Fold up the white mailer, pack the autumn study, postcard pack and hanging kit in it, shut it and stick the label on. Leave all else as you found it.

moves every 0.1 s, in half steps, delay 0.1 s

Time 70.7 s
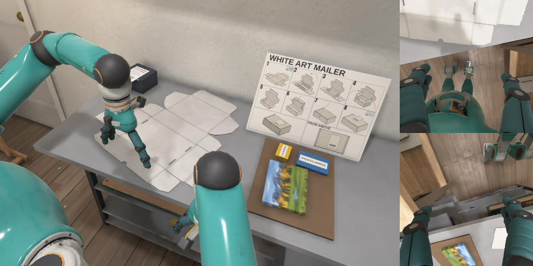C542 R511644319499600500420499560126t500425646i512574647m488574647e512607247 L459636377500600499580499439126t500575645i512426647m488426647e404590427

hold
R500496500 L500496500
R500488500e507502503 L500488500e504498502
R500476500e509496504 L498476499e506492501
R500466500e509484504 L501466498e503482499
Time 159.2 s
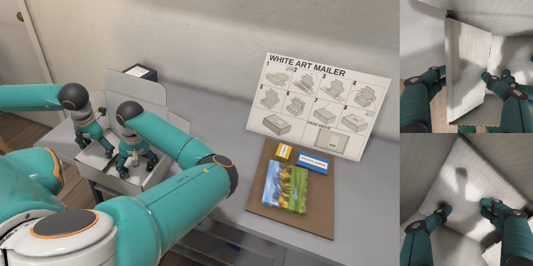C542 R461675394497600503403498474052t500465645i512534646m488534647e515615340 L429666405505599513591500459056t500536646i512464647m488464646e351617399

L496524503504498511500t500469489i500524494m500525494
L497528501504500511500t500478492i500522494
Ri500501501 L504532497503500508500t500486496i500521495m500521495
L508534493t500497501m500518496
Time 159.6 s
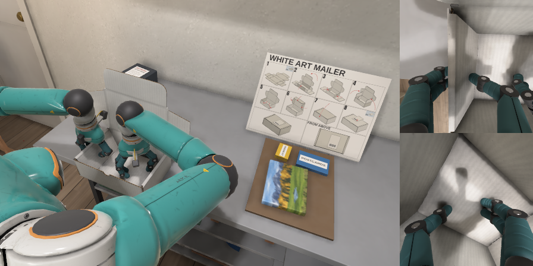C542 R461675394497600503403498474053t500464645i512534646m488534647e515615340 L427670406497598518591510460018t500510638i512475644m488476644e355618399

R498516495497500505500 L508530493497500501500t500491498i500519496m500519496
Lt500491497i500521494m500521494
R500516496 Lt500490496
Rt500504500 L504524495i500522494m500522494
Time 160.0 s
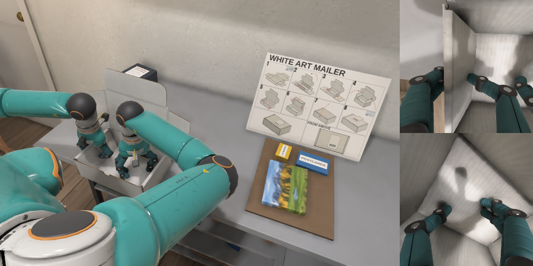C542 R461675394496600503403497474053t500464645i512533647m488534647e515615339 L428671406495598519591512460018t500509638i512474645m488474645e356618399

L503524495t500491497
Ri500502500
L502524496
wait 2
L500524496
L499522497
hold
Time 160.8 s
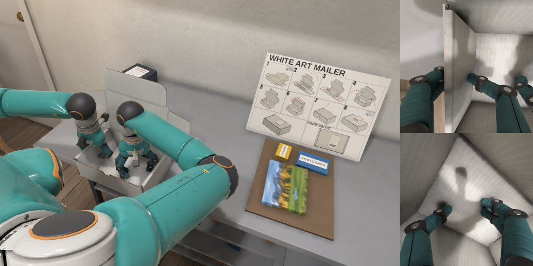C542 R461675394496600503403497474053t500465645i512534647m488534647e515615340 L427671406496598519591511460018t500510638i512474645m488475645e355618399

hold
L499524497
hold
Rt500504501 L496522498
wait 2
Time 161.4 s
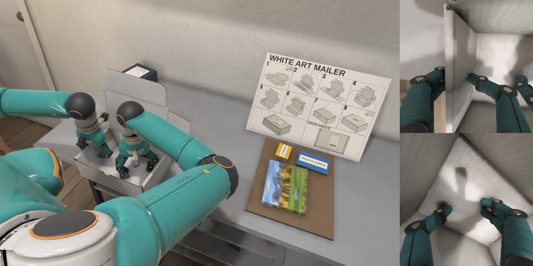C542 R461675394496600503403497474052t500465645i512534647m488534647e515615340 L427671406496598519591511460018t500510639i512475645m488475645e355618399

Ri500499500
Ri500499500 L496522498
Rt500503500
L496522500
hold
L494522499
hold
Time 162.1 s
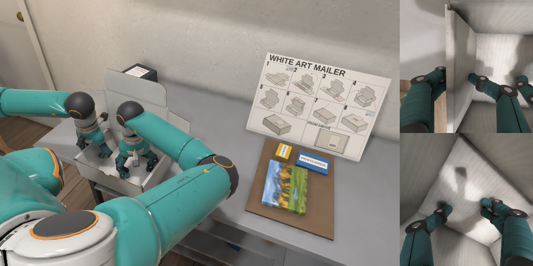C542 R461675394497600504403498474052t500465646i512534647m488534647e515615340 L427671406497598518591511460018t500511639i512476645m488476645e354618399

hold
L496522500
L494522499
hold
L494522499
Rt500502500 L493522501
hold
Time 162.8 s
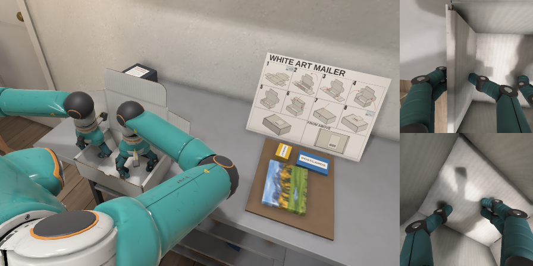C542 R461675394496600503403497474052t500465645i512534647m488534647e515615340 L427671406497598518591510460017t500511639i512477645m488478645e354618399

hold
L491522500
hold
L490522502
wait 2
L490520502
hold
Ri500499499
L488520501
hold
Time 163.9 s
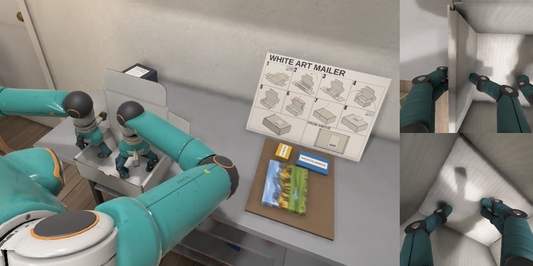C542 R461675394496600503403497474052t500465645i512534647m488534647e515615340 L426670406497598518591510459017t500512639i512478645m488479645e353618399

Ri500501500
Ri500501501
hold
Rt500501501
L496524498
L504526495
L507526494
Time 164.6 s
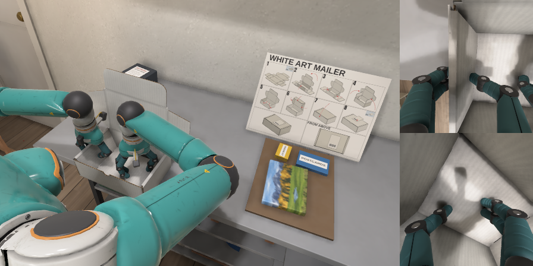C542 R461675394496600503404497474052t500465646i512534647m488534647e515615340 L426670406497598518591510460017t500512639i512478645m488479645e353618399

hold
L502524496
hold
L499524497
Rt500503500
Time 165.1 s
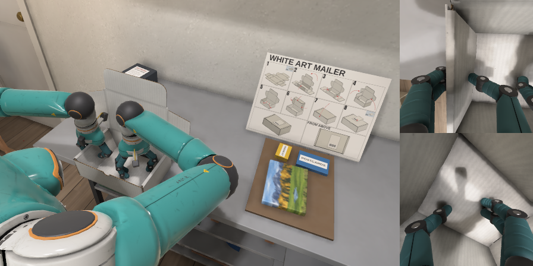C542 R461675394497600503403498474053t500464646i512534647m488534647e515615340 L427671406496598518591511460017t500511639i512477645m488477645e354618399

L499524497
hold
hold
L496522498
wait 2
L496522498
L496522500
hold
L494522499
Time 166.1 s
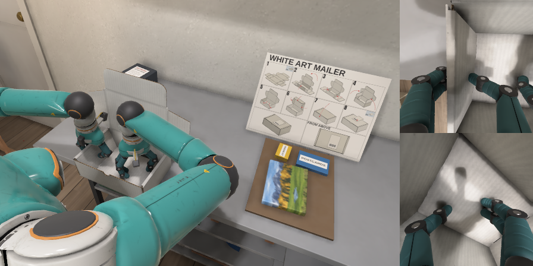C542 R461675394496600503403497474053t500465645i512534647m488534647e515615340 L427671406497598518591510460017t500511639i512477645m488477645e354618399

hold
Ri500499499 L493522501
hold
L491522500
hold
Ri500501501
L490522502
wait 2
L490520502
hold
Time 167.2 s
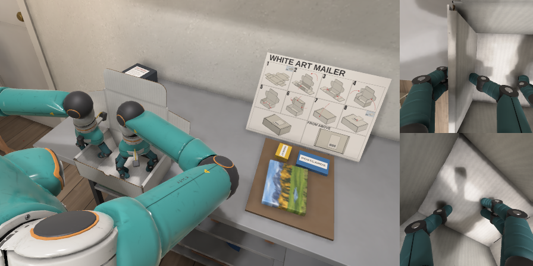C542 R461675394496600503404497474052t500465645i512534647m488534647e515615340 L426670406497598518591510459017t500512639i512478645m488479645e353617399

L488520501
hold
hold
Rt500502501 L499524497
L507526494
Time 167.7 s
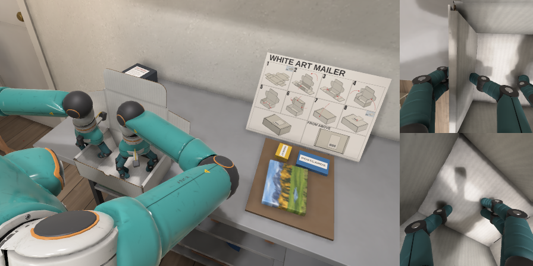C542 R461675394496600503404497474052t500465645i512534647m488534647e515615340 L426670406497598518591510460017t500513639i512479645m488479645e353617399

L505526494
hold
L502524496
hold
L499524497
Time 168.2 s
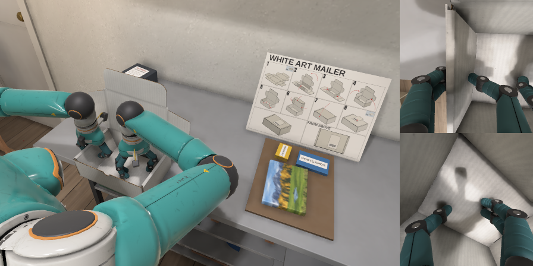C542 R461675394497600503403498474053t500464646i512534647m488534647e515615340 L427671406496598518591511460017t500511639i512477645m488477645e354618399

hold
L499524497
hold
Rt500503500 L497524496
L496522498
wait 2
Rt500502500 L496522498
L496522500
L494522499
Ri500499499
hold
L493522501
hold
Ri500501501 L491522500
hold
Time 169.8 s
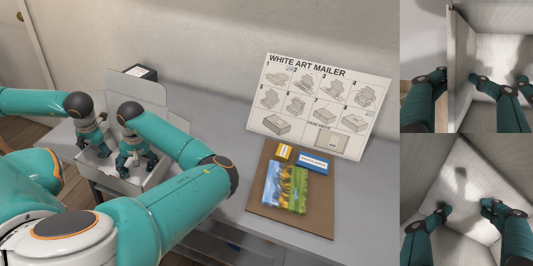C542 R461675394496600504403497474052t500465645i512533646m488534647e515615339 L426670406497598518591510460017t500512639i512478645m488478645e353617399

L491522500
L490522502
hold
L490520502
hold
L488520501
Le492514494
hold
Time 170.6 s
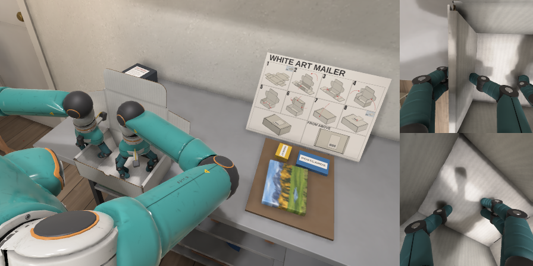C542 R461675394496600503404497474052t500465645i512534647m488534647e515615340 L426670406498598518591510459017t500513640i512479645m488479645e353618399

hold
Rt500501501
hold
L490520502
L490510502
L488500501
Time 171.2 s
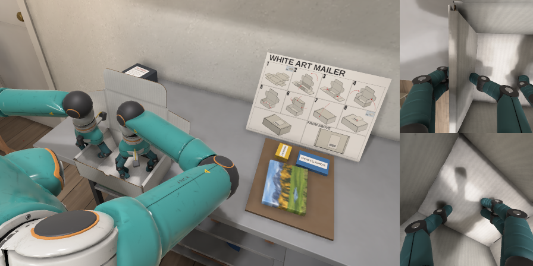C542 R461675394496600503404497474052t500465646i512534647m488534647e515616340 L426670406497598518591510459017t500513640i512479645m488480645e353618399

L490498502t500485494
L492498503
L495498502
L495496502499500502500
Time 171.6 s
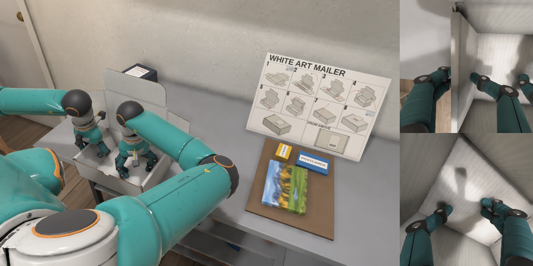C542 R461675394496600503404497474052t500466646i512535647m488534647e515616340 L425670406497598517591510459017t500514641i512480645m488481645e352618399

hold
Rt500500501 L496498503t500483492i500514494m500514494
Rt500499501i500499500 L496498503
Ri500499499 Lt500479490i500518493m500518493
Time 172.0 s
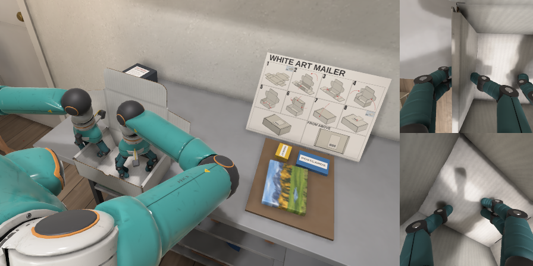C542 R461674394496600503403497474052t500466646i512535647m488534647e515615340 L425669406497598517591510459017t500515641i512480645m488481645e352617399

L495498502
Rt500499500
hold
Ri500500501
Rt500498501
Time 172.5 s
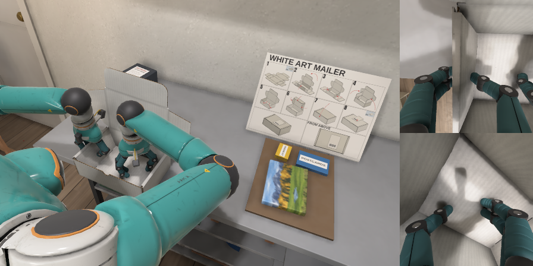C542 R461675394496600503403497474051t500466645i512533646m488534647e515615340 L425668406497598517591510459016t500514641i512481645m488481645e352617399

Ri500501501
Rt500498501
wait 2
Rt500497501i500502501 L495500502496500494500
L495498502492500488500
L494498504490498484500
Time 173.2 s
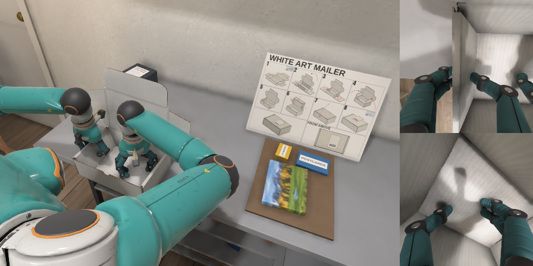C542 R461675394496600503404497474051t500466645i512533646m488534647e515615340 L425669406499599516591507459016t500514641i512481645m488481645e351617399

L495498502491498482500t500479489i500518493m500518493
Ri500503501 L497496501491500481500
L497496501491500481500
Ri500504501 L500496500491500481500t500484492i500516495m500517494
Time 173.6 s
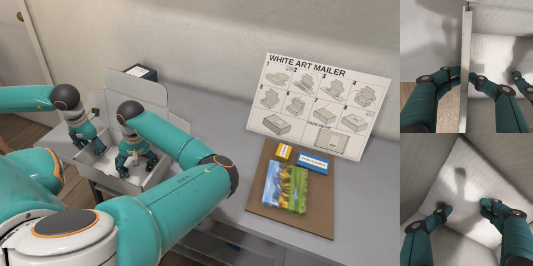C542 R460674394496600503404497474051t500465645i512533646m488534647e515615340 L424668407512599510591493459004t500507639i512486644m488486644e343618397

L500496500491500482500
L500496500491500482500t500483491
Ri500505501 L500496500491500481500t500481489i500517493m500519493
L500498500490500480500t500480488
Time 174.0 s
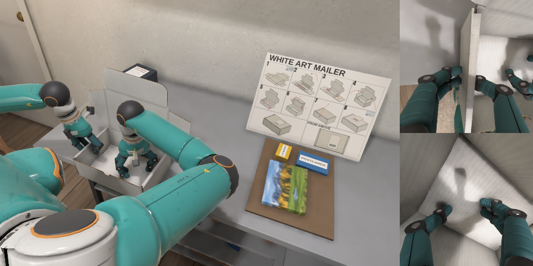C542 R460674394496600503404497474051t500465645i512533646m488534647e515615340 L424668407525597504589479460005t500508641i512486645m488485645e336620395

L500498500491500482500
Ri500505501 L502496501494500489500
hold
Rt500497502i500506501 L504498500
